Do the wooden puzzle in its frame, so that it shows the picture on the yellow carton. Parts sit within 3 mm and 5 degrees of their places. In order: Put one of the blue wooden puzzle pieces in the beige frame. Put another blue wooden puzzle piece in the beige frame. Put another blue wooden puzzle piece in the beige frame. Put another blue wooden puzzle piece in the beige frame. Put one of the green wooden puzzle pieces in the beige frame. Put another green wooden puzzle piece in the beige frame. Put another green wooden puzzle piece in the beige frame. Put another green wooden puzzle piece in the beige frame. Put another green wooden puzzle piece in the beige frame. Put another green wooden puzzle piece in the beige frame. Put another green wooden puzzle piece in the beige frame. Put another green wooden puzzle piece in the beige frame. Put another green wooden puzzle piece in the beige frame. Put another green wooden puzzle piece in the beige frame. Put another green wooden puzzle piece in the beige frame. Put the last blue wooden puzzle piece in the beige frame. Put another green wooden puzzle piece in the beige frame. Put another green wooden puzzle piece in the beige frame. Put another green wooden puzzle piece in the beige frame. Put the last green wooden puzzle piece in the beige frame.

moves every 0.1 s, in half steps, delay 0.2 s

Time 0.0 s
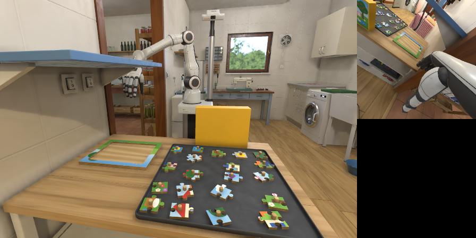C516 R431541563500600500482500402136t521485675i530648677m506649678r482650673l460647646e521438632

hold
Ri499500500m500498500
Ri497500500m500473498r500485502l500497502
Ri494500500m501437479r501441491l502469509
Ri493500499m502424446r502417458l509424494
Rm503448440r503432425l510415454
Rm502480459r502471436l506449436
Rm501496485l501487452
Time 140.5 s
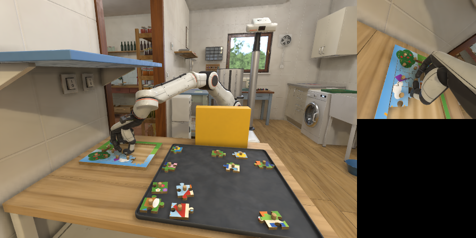C516 R437594435496600503415496553005t524548654i525583657m509564589r486560580l469559572e542515494

R556458448500472500500m499500508r500499504l500499503
R573470432501464501500m499499508r500500503l500500502
R578486428500462500500m500499505l501500502
R581492425500458500500m500500503r500500503l501501504
R578492425499460501500r500500503l501500503
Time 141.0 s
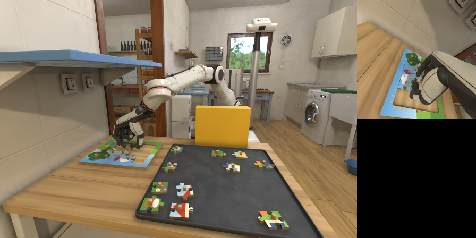C516 R449584423495600502406495534010t524544655i525589657m509562603r486558589l469555580e549507495

R579494424497460500500
R579496426499458499500r500499502l500500501
R578498428499458499500l500500501
R579500424499460499500
R578500425499460499500
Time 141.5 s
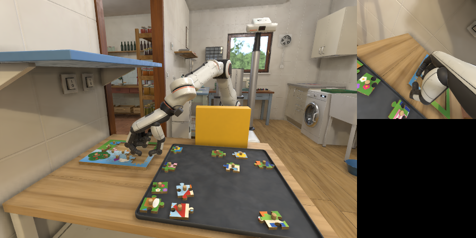C516 R471583403495600501400495495010t524544655i525589657m509562605r486557593l470556584e560500496

R579502424496460498500
R576504426496460498500
R575506428499460499500
R563510439499466499500
R548512452496474498500
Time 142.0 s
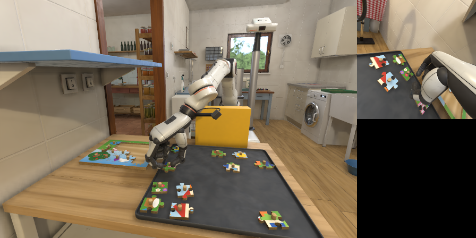C516 R493584382495600499409495458010t524544655i525589657m509562605r486557594l470556585e567499494

R528518474496486498500
R510524490499494499500
R500518500
R499504501
hold
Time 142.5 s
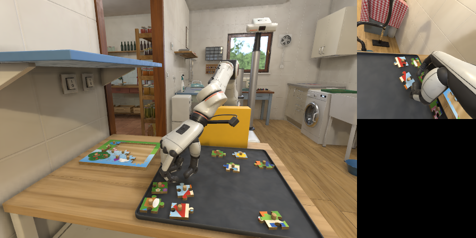C516 R502589373496600498418496443010t524544655i525589657m509562605r486557594l470556585e569501490

hold
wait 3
R500500503
hold
R499498501
hold
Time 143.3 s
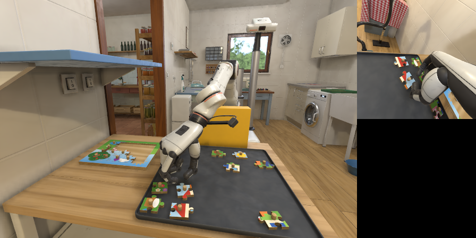C516 R502589373496600497418495444010t524544655i525589657m509562605r486557594l470556585e568501490

R500498503
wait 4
R509512492t500505500i500495500
R515524481
R515526481i500495500
R510516488t500503500i501495500
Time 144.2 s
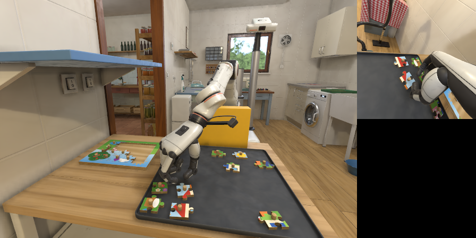C516 R502590372496600497418495444008t524545655i525589657m509562605r486557594l470556585e568502490

R506506495i501495500
R503500500t500503500i501494500
Rt500504500i500494500
Rt500500499i500499499
Rt501503497i501497497m500500498r500500498l500500498
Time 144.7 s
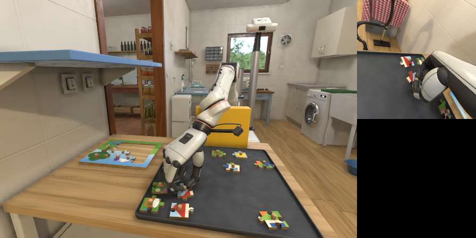C516 R505595369496600498418495444000t524551655i526581657m509562605r486557594l470556585e569504487

Rt501506496i501494496m500500495r500500496l501500496
R501494501t501507497r500500496l501501496
R501476501i501493497m500500495r500500496l501501496
R494456505500498500500t501507498m500500496r500500496l501501496
R471452527500484500500m500500496r500501496
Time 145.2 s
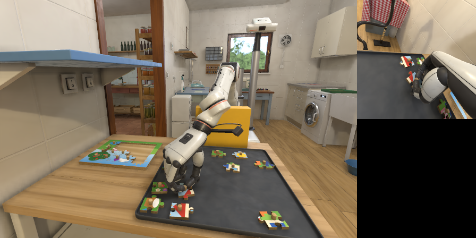C516 R505595369496600498418495444000t524552654i526579656m509562601r486557590l470556581e569504487

R447462549499470499500m500500496r500501496l500501497
R437480559499464499500m500500496r499501496l500501497
R437492556499464499500m500500496r499501496l500501497
R436498554499466499500m500501496l500501497
R437498553499468499500r500502498
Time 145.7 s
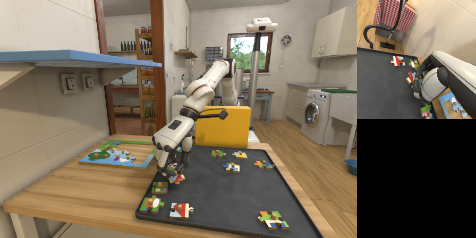C516 R496585377497600497429495429000t524552654i526579656m509562594r486558584l470558576e565498495

R439498552500468500500m500502498r500502498l500501498
R440498550500466500500
R437498553499466499500r499502499
R434496558497464500500
R433498565499460499500
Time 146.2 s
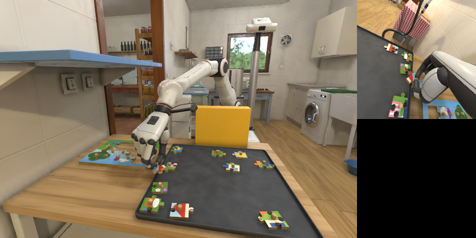C516 R479586390498600497455496411000t524552654i526579656m509564589r486560580l469559572e555498502

R429498574499458499500
R431500581499456499500
R437500588500454497500
R447500593501456499500
R457500592501460499500
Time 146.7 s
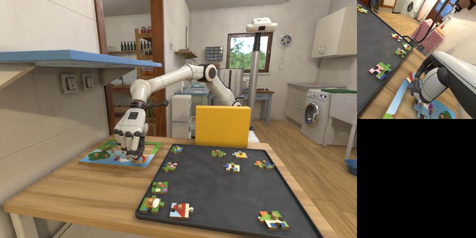C516 R459585408499600495492495400000t524552654i526579656m509564589r485561580l469559572e539506507

R470504582501466499500
R483512564503476497500
R494520538503486497500
R501526516
R503524506
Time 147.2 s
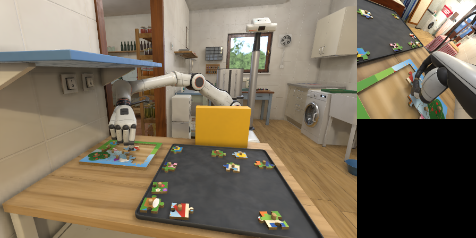C516 R448586430501600494526494404000t524552654i526579656m509564589r485561580l469559572e526518512

R503516503
R503506503503500500500
hold
R503498500
hold
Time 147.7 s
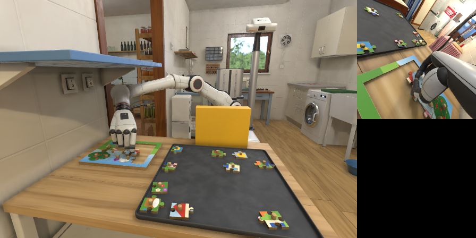C516 R448592432502600496528495404000t524552654i526579656m509564589r485561580l469559572e524520512

hold
hold
R504496502
hold
hold
hold
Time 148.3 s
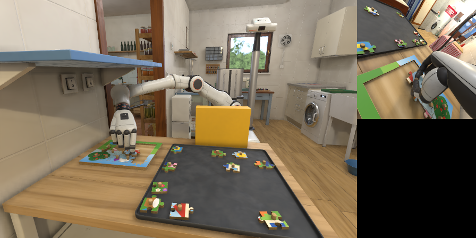C516 R448592432502600496528496404000t524552654i526579656m509564589r485561580l469559572e525520512

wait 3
R501498501497502500500
R503498500497506500500
R504500502500508500500
R503502500
R501506501
R501508501
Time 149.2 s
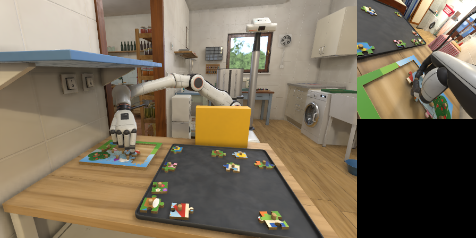C516 R448592432502600495525495403000t524552654i526579656m509564589r485561580l469559572e526518513

R501508501
R501506501
R504504502
R504502502
R501502501
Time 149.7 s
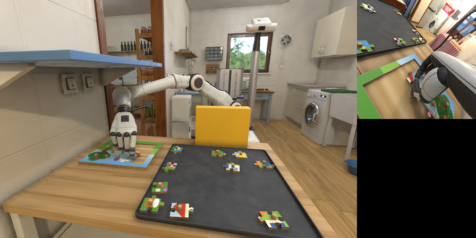C516 R448595432502600496524495403000t524552654i526579656m509564589r485561580l469559572e525518513

R501504501
R501498501
R501496501
hold
hold
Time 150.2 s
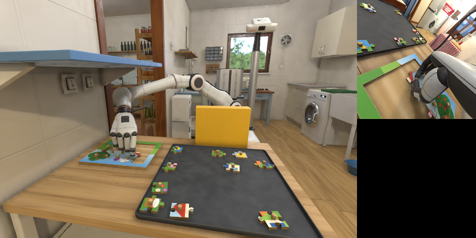C516 R448595432502600495524495403000t524552654i526579656m509564589r485561580l469559572e525518513

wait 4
R501498501
hold
hold
Rt501505498i501495498
R501496501t500502499i500498499
Rt500499500i500501500
R501494501t500499500i500501500
Rt500498500i500502500
R504490502t500498500i500502500
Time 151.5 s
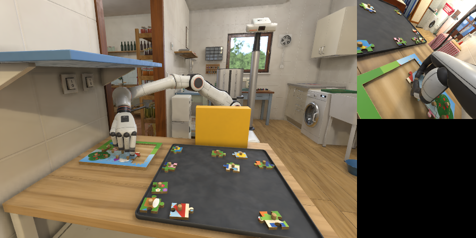C516 R448595432502600495524495403000t524551654i526580657m509564589r485561580l469559572e525518513

R504476502t500494500i499507499m500499502r500499502l500499502
R507460499499498501500i499507500m500499508r500500505
R529452481499486501500m500497511r500498505l501497507
R555454460500472500500m500498510r501495506l501499504
R571468445501464499500m500500507r500497506l501498507
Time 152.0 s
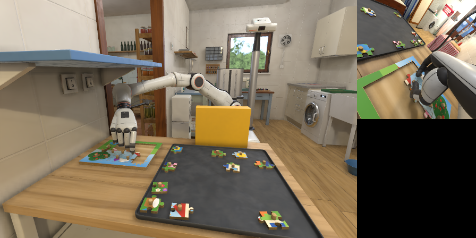C516 R449589431501600495526495404009t524545654i525588656m509563595r486560583l468558574e526517513

R582482438501462499500m500500503r500498505l501499506
R586494437500468500500m500501503l501499505
R586498439500474500500r500500503
R587502438499478499500l501500501
R581508441499484499500r500501502
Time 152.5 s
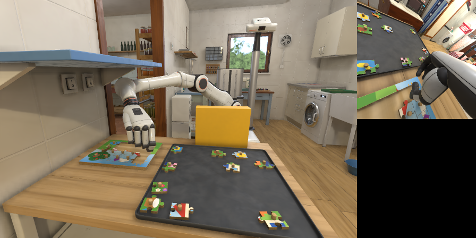C516 R469583416502600495554495416010t524544654i525589657m509562604r486556591l470556584e530519504

R568512450500490497500
R552514462
R529520481500498500500
R512522495r500500501
R503516500
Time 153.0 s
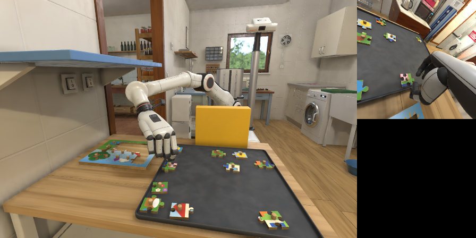C516 R488586402503600496563495422010t524544654i525589657m509562605r486557593l470556584e537517497

hold
hold
hold
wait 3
R512512510t501505500i501495500
R521524516
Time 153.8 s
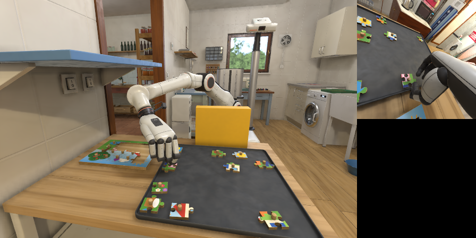C516 R488589402503600496563495423010t524544654i525589657m509562605r486557594l470556584e537517497

R521522516i500495500
R515514513t500503500i500495500
R508508509i500495500
Rt500503500i501494500
Rt500504500i501494500
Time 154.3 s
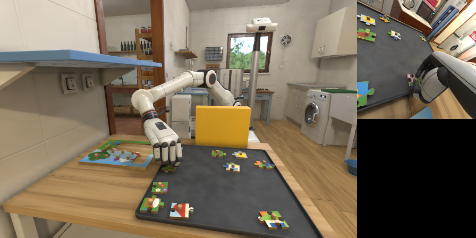C516 R492594405503600496563495423002t525549655i525583657m509562605r486557594l470556584e540512499

Rt500501499i500498498r500500499
Rt501504498i501497497m500500497r500501497l500500498
Rt501506496i501494495m500499495r500500496l501500496
R501494501m500500495r500500496
R501474501t501507497i501493497m500500495r500500496l501501496
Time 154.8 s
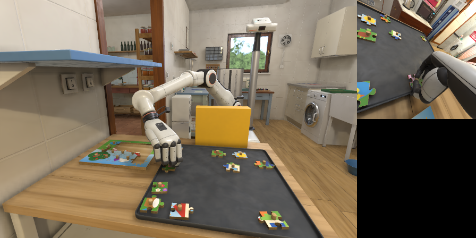C516 R492595406503600496563495423000t524551654i526579657m509562604r486557593l470556584e540512499

R500456503499504501500m500500496r500500496l501501496
R487450512499524501500m500500496r500501496
R472458523500542500500m500500496r500501496l500501497
R465472530499552499500m500500496r499501496l500501497
R462486530500554500500m500500496r499501496l500501497
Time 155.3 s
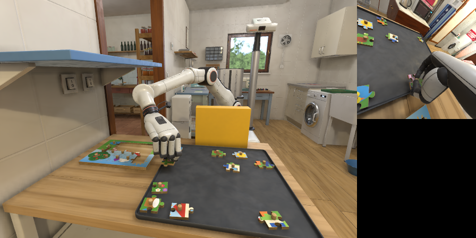C516 R491588406502600496557495418000t525551654i526578656m509562596r486557586l471557577e542508502

R462494530500556500500m500501496l500501497
R462496530499556501500
R463494531500556503500m500502498r500502498l500501499
R463494531500554503500
R462496530500556503500
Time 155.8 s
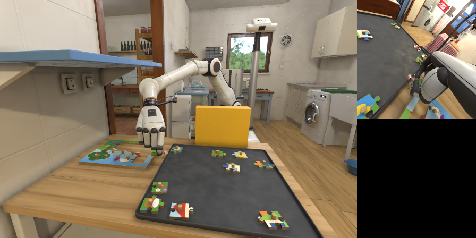C516 R480584414502600495509495401000t525551654i526578656m510563590r486558581l469559573e549496512

R461496531500556503500r499502499
R462496530501554504500
R464496528503552503500
R467496526501550501500
R468498524501548504500
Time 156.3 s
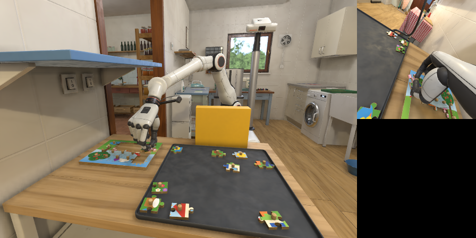C516 R469583421499600495459495409000t525551654i526578656m509564589r485561579l469559572e556489518

R471498524501546504500
R469498523503544503500
R469498523503544503500
R468500524501548501500
R467498526501550501500
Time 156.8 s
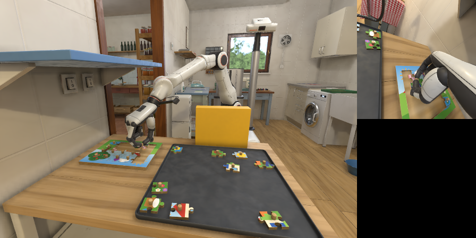C516 R459583428497600496423495436000t525551654i526578656m509564589r485561579l469559572e559488519

R462500527503552503500
R461500528503554503500
R461502528504556502500
R461500528504556502500
R461502528504556502500
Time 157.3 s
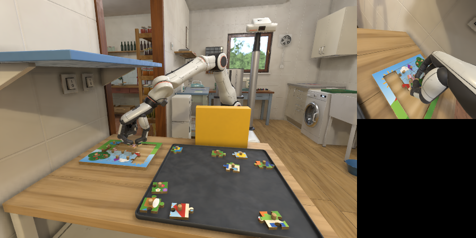C516 R449583435496600498402495479000t525551654i526578656m509564589r485561579l469559572e557490515

R461502528503556500500
R461504528501556501500
R462504530504556502500
R462506530503556500500
R462506527503554500500
